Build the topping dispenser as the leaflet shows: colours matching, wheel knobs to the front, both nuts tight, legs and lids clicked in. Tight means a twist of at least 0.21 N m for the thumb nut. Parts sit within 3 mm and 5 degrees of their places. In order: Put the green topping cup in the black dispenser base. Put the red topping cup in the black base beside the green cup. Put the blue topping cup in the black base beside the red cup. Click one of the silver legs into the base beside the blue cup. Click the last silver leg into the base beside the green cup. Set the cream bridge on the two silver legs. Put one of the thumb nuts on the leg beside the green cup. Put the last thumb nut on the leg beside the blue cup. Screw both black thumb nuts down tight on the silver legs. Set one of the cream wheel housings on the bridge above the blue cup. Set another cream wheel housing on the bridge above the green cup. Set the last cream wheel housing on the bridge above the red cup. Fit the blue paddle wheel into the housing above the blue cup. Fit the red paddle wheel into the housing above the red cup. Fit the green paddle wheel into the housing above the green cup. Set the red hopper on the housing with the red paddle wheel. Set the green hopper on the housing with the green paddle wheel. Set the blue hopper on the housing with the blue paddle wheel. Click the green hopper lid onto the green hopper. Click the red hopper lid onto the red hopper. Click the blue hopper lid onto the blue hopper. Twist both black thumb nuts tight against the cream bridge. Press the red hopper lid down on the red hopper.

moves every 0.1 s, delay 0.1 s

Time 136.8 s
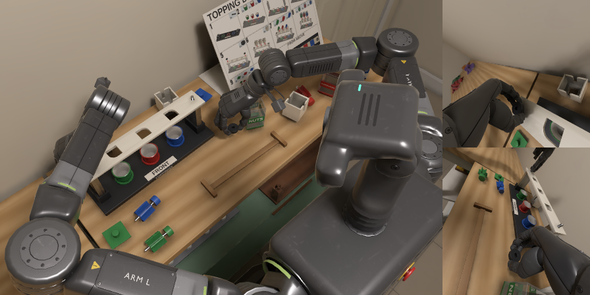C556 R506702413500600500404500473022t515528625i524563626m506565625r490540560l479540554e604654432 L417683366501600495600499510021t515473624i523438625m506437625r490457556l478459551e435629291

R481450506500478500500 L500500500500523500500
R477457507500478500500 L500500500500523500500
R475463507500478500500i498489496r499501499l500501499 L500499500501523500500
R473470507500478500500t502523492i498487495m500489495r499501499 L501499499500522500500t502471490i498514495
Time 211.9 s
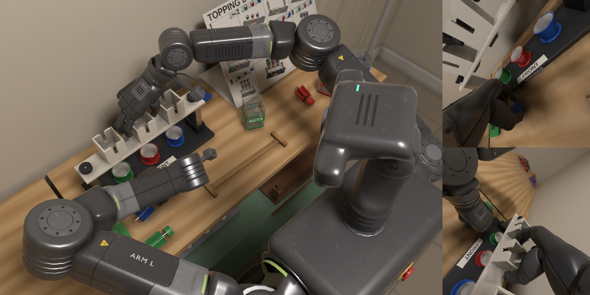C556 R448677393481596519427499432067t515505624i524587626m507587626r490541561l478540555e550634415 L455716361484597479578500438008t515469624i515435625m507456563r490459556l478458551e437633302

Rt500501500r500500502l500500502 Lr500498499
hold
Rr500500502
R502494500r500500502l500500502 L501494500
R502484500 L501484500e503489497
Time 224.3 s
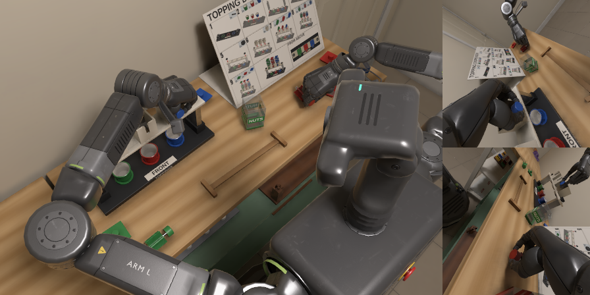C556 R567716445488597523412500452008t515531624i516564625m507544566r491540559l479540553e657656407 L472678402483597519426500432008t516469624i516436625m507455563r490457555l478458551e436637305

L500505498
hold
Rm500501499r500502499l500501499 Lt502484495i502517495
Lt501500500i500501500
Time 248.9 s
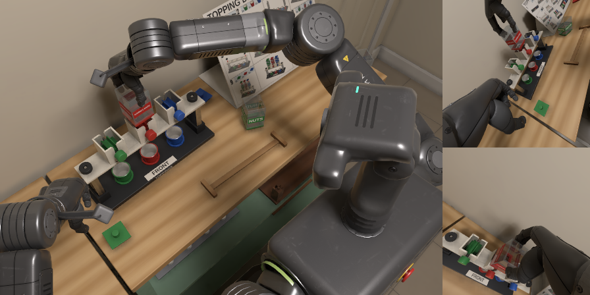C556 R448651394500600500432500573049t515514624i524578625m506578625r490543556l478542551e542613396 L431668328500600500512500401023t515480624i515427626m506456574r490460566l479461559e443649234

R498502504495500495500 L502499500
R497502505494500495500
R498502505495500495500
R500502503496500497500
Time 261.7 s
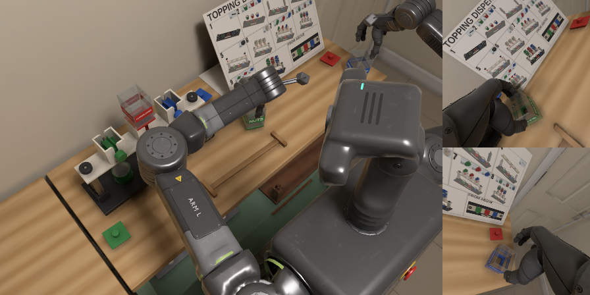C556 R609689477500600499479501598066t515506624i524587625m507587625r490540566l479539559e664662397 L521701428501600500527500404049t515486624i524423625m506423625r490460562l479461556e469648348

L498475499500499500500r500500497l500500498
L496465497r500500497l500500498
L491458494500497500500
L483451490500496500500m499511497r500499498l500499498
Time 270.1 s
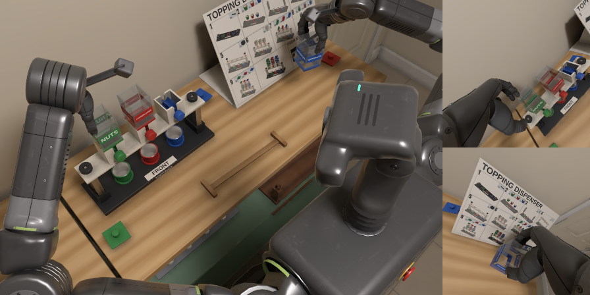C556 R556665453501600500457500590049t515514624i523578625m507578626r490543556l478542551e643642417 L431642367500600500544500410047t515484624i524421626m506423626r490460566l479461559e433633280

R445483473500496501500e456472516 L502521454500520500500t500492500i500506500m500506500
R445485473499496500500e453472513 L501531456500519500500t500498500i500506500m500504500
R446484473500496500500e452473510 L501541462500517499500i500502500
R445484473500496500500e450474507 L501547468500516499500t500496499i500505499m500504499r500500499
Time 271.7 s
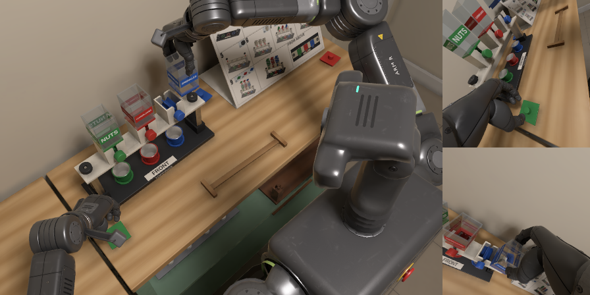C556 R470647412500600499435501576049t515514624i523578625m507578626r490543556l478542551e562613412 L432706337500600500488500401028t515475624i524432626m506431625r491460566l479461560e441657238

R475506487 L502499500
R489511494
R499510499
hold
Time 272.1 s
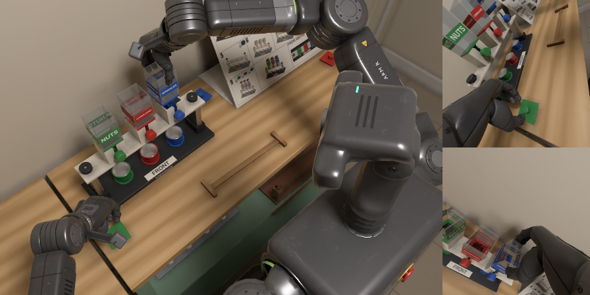C556 R462650408500600499432501573049t515514624i523578625m507578626r490543556l478542551e556615410 L432706337500600500488500401028t515475624i524432626m506431625r491460566l479461560e441657238

hold
hold
hold
hold
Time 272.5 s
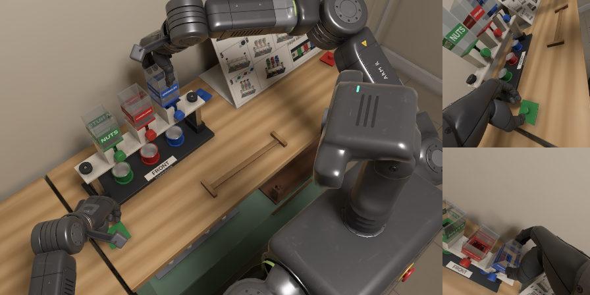C556 R463651408500600499432500573049t515514624i523578625m507578626r490543556l478542551e556615410 L432706337500600500488500401028t515475624i524432626m506431625r491460566l479461560e441657238

hold
hold
hold
R503499500t500521497i500490499m499489497 L503498501
R504499500
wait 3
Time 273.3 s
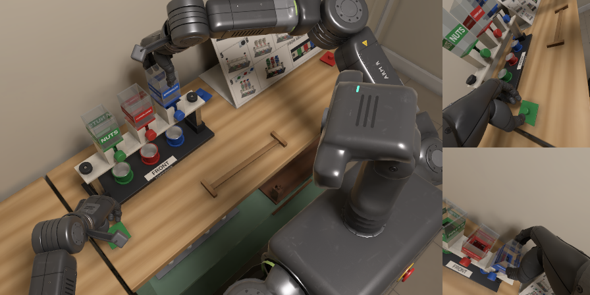C556 R463651408500600499432500573049t514514624i524578625m506578625r490543556l478542551e557615410 L433706338500600500488500401028t515475624i524432626m506431625r491460566l479461560e441657238

R501500503498500497500 L501506498
R501501506496500495500 L501513497
R500502507495500494500 L501518498
R500503506495500494500 L501517499t500497500i500504500m500502501
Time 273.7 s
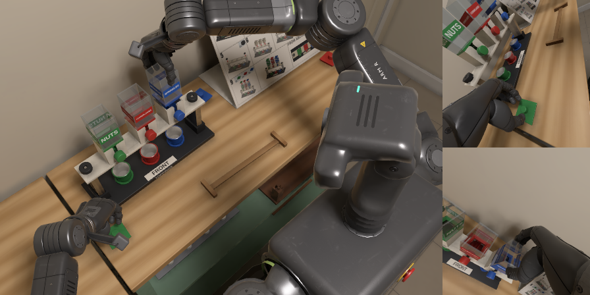C556 R463652410505600495432507573049t514514624i524578625m506578625r490543556l478542551e555616410 L432710337500600500488500401028t515475624i524432626m506431625r491460566l479461560e441658237

R501504504496500496500 L501515500t500495500i500506500m500504501
R502504502 L502512500t500495500i500506500m500504500
R501502501t502522496 L502507500t500495500i500506500m500506500
R500500501501500501500 Lt500496500i500506500m500506500
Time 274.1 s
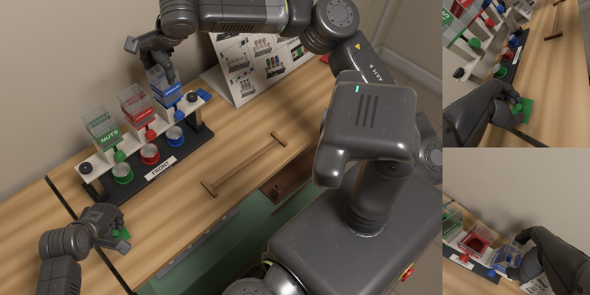C556 R463654411509599492432512573049t514514624i524578625m506578625r490543556l478542551e553618409 L432715337500600500488500401018t515470625i524438626m506436625r491460566l479461560e441659238

R502501499503500503500 Lt500495500i500506500m500505500
R505502496506500505500 Lt500495500i500507500m500506500
R507503494507500506500 Lt499500500i500501500m500506500
R507502494506500506500 Li499500499m500503500
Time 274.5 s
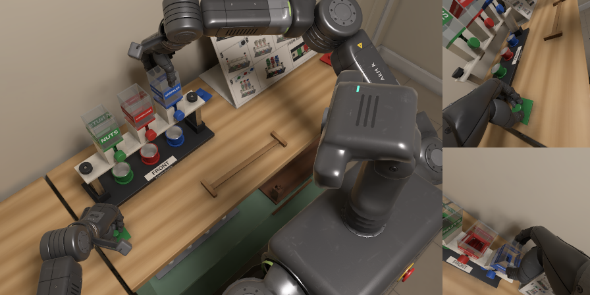C556 R464655410503600498432504573049t514514624i524578625m506578625r490543556l478542551e556617411 L433715337500600500488500401011t515468625i524442627m506442626r491460566l479461560e441658238

R505502496 Lt500490497i499506498m500503498l500500499
R503502498 Lt502481494i498510497m500505496r500500497l500500498
Re500497498 Lt502476492i498512496m499508495l501500497
R502500500500500500500 Lm499509496
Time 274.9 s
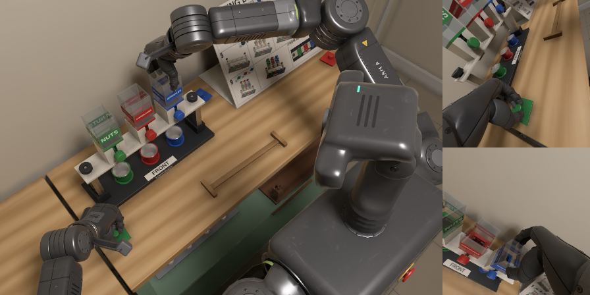C556 R464656409500600501432500573049t514514624i524578625m506578625r490543556l478542551e558617412 L433715337500600500488500401009t515467625i524443626m506442625r491460564l479461558e441659238

Li497512496r500500497l501499497
hold
Rt503521496i499489498 Lr500500497l500500498
Rt501511499i499495500m500494499 L501495500r499500497l500500498
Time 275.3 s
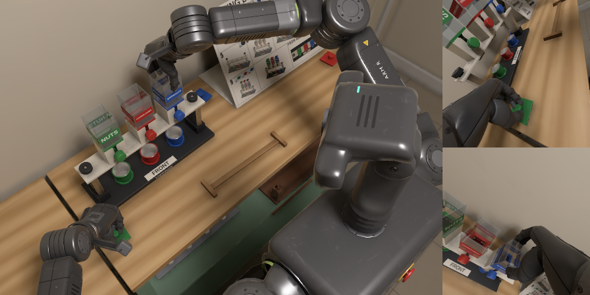C556 R465656409500600501432500573049t514514624i524578625m506578625r490543556l478542551e558616412 L433715337500600500488500401008t515466625i524444626m506442625r491460561l479460555e441659238

Rt499500500i500500501m500499500 L500487500
Rt499499500i500501500m500501500 L500475500t503479492r500499497l500499498
Rt500499500i500502500m500502500 L501464501
Rt500499500i500502499m500503500 L502455501
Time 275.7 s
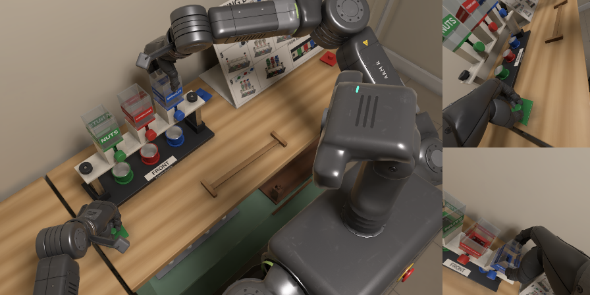C556 R464656409500600501432500573052t514512624i524579626m506579626r490543556l478542551e558616412 L432710337500600500488500401008t515466625i524443626m506442625r490460558l479460553e441658237

Rt500498500i500503500m500503500 L502447503i498512495m500509495r499499499l500499499
R501494500t500493500i500507500m500507500r500498504l500498502 L502442505500499500500
R501484500t501495500l500499503 L501440507e492489514
R503474501r500498507l501498506 L501440509r500499499l500499499
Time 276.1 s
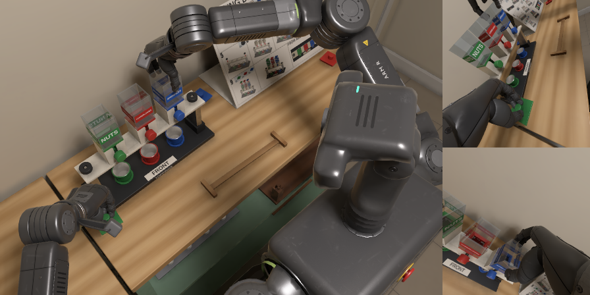C556 R465655409500600501432500573061t514508624i524584626m506584626r490542558l478541552e558616412 L433690338500600500489500401008t515466624i525444626m506442625r490459557l478459552e440656239

R508468503500498500500 L501440511500499500500
R519472511500496501500l500500503 L502441515
R535480522500492501500r500500502l500500502 L502442519500499500500
R547492531500491500500t500506500i500495500m500494500r500500503l500500502e547506526 L502445524499499500500
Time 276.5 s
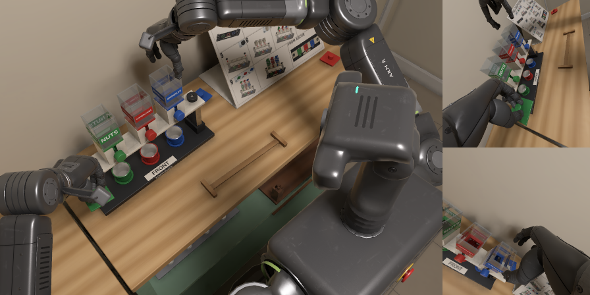C556 R468645412500600501429499571066t515506624i524587626m506587626r490541563l478540557e561613411 L432668343500600500490500400008t515466624i525444626m506442625r490458556l478458551e436651247

R553500535500491500500t500512500i500490500m500489500e555510527 L502446528
R553507535500492500500t500512500i500489500m500488500e554514524 L501450533500498500500
R552510534500492500500t500511500i500488500m500488500e554518521 L500454538
R551513533500493499500t500510500i500494500m500494500e552520517 L500462544500498500500
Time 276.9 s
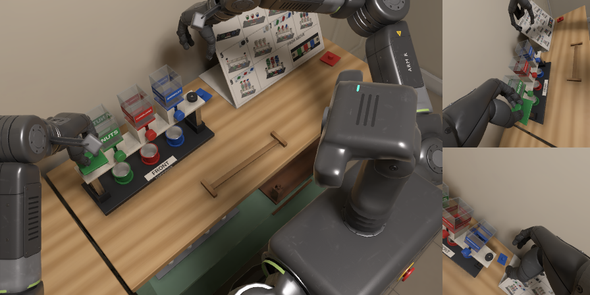C556 R487645425499600501422499562044t515517624i524577626m506576626r490541566l478539559e580616421 L432649354500600500492500400008t515466624i525444626m506442625r490458556l478458551e432643264

R551514533500494500500t500502500i500494500m500494500e552523514 L501470550500498501500
R552516534499494500500t500503500i500496500e552523510 L501483551500497501500
R552517534499494500500i500497499m500498499 L501497546500497501500
R551517534500495500500t500509498i499495498m500495498r500500498l501500499 L501507534
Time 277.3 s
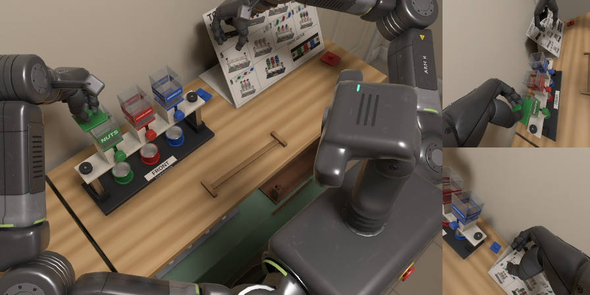C556 R509652440499600501416499554031t515523625i524569626m506569625r490541566l478539559e605627427 L432639374500600499495499400008t515466624i525444626m506442625r490458556l478458551e433634287

R550518532500495500500t500501500i500499500m500499500r500499500l501500500 L501514517501499500500
R550519532500495499500t500507499i500497500m500496500r500500499l500500499 L500514505
R549520532500495499500t500498501i500502501m500502501r500500501l500500501 L500509499501499500500t504479492r500499500
R548521532500495500500e537521492
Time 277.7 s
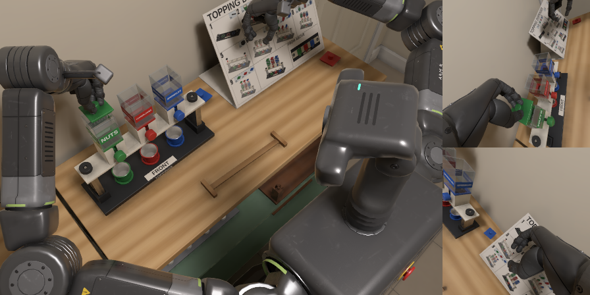C556 R525659451500600500413500549023t515528624i524566625m506566625r490540565l479539559e618635427 L432644379500600500496500400008t515466624i525444626m506442625r490458556l478458551e433635290

R548521532500495500500e535518490
R549523532500495500500t500498500e532517489 L500499499
R548523532500495500500
R548524531500495500500
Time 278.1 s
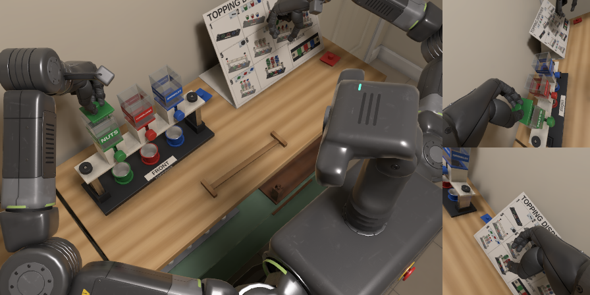C556 R546669465499600500410499543028t515526624i523568625m506568625r490540566l479539560e635644423 L432644379500600500497500400008t516466624i525443626m506442625r490457556l478458551e433636289

R547524530500494500500
R547525530500494499500
R547527531500494499500
R545527530501494500500
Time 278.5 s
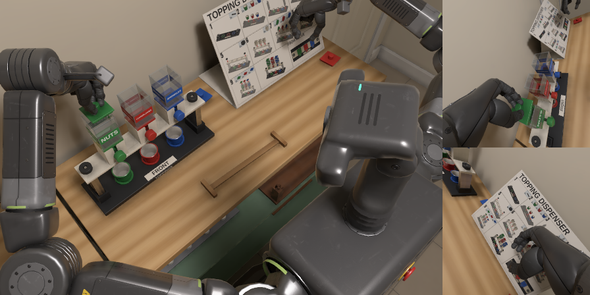C556 R561677475500600500407500537028t515525624i523568625m506568625r490540566l479539560e640648420 L432644379500600500497500400008t516466624i525443626m506442625r490457556l478458551e433636289

R545529530501494500500
R544530529501494500500
R544533528500493499500
R540534525500492500500
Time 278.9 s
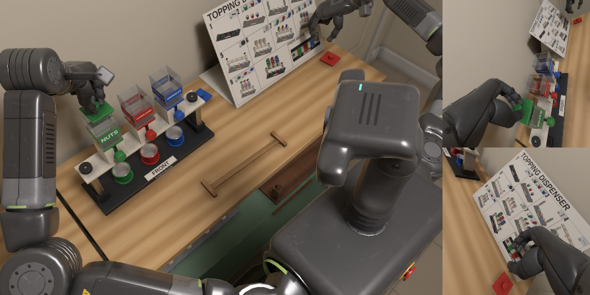C556 R581691489500600500404500528028t515525624i523568625m506568625r490540566l479539560e643652419 L432644379500600500497500400008t516466624i525443626m506442625r490457556l478458551e433636290

R534535522500491500500e488504508
R526532517501493500500 Lt503480493i496513495e500498500
R516526510501496499500
R507517504
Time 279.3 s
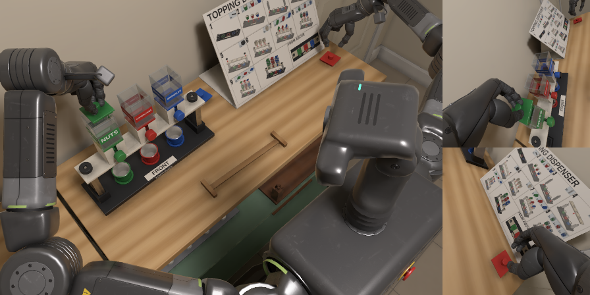C556 R591702496499600500402499520028t515525624i523568625m506568625r490540566l479539560e640654421 L432644380500600500497500400008t515466624i524443626m506442625r490457556l478458551e433636290

R503509500
hold
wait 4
L500499498
R498498497 L499499497
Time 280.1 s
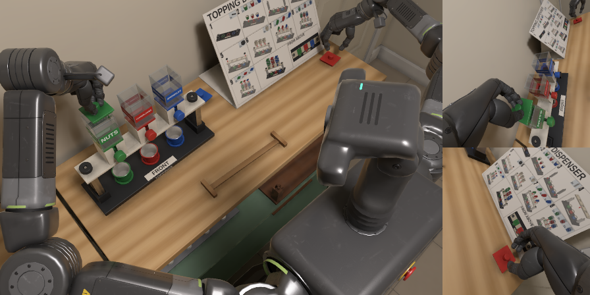C556 R592706496500600500402500519028t515525624i523568625m506568625r490540566l479539560e638654421 L432644379500600500497500400008t515466624i523443626m506442625r490457556l478458551e433636289

hold
L499499497
hold
hold
R499506499500499500500 L499500498498501500500
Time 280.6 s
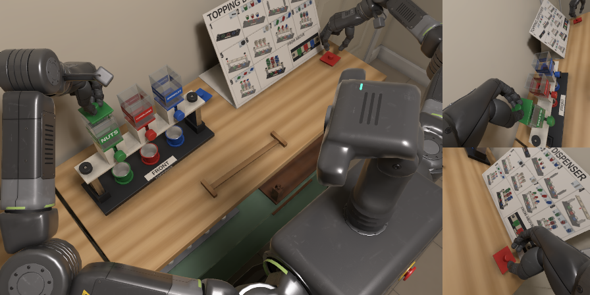C556 R591706496500600500402500519028t515525624i523568625m506568625r490540566l479539560e639654421 L432644379500600500497500400008t515466624i523443626m506442625r490457556l478458551e433636289

R499513499 L499501498496501499500
R499517499 L499502498493502498500
R500516499t500503500i500497500m500497500 L500502499492502497500
R500514499t500505500i500495500m500495500 L499501498492502498500
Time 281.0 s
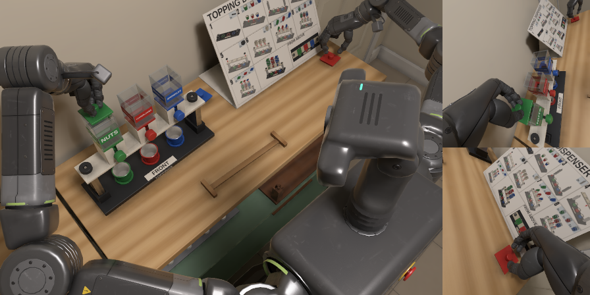C556 R591711496500600500402500518028t515525624i523568625m506568625r490540566l479539560e638656422 L432645379502600493495494400008t515466624i523443626m506442625r490457556l478458551e434634292

R500512498t500505500i500495500m500495500 L500501498494501498500
R499506498t500504500i500495500m500495500 L500501498
R499502498t500504500i500495500m500495500 L500503498499500500500
Rt500504500i500495500m500495500 L499502500
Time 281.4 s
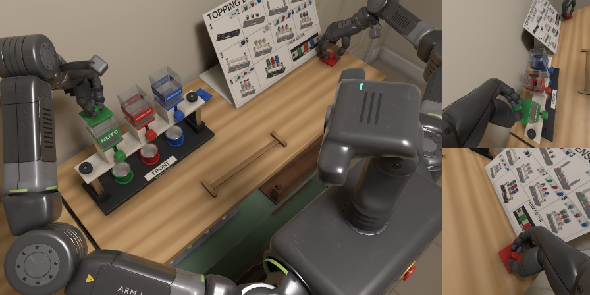C556 R591715496500600500402500518017t515530624i523562626m506562625r490540566l479539560e638657422 L432646378504599487493487401008t515466624i523443626m506442625r490457556l478458551e434634295

Rt500505500i500495500m500495500 L499501502
Rt500505500i500494500m500500499 L500501502503500500500
Rt500501500i500496500 L500503499506500500500
Rt500509497i499496498m500495498r500500499l500500499 L500503495507500499500t502480493i498513495m500509496
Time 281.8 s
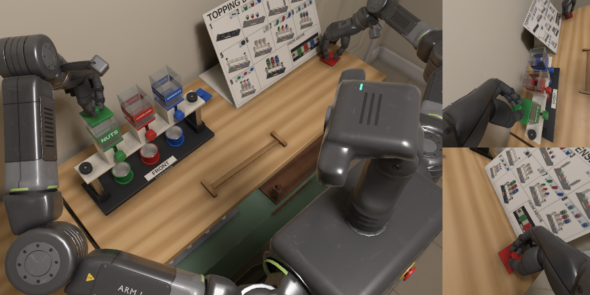C556 R591715496500600500402500518012t515532625i524558626m506559626r490540566l479539560e637657422 L432646379504599487493487401008t515466624i523443626m506442625r490457556l478458551e434634295

Rt501516494i498493496m499491497r500500497l500500497 L500503494506500499500
Rt502522492i498491496m499489496
Rr500500497l501500497
Rt502520493r500500497l501501498
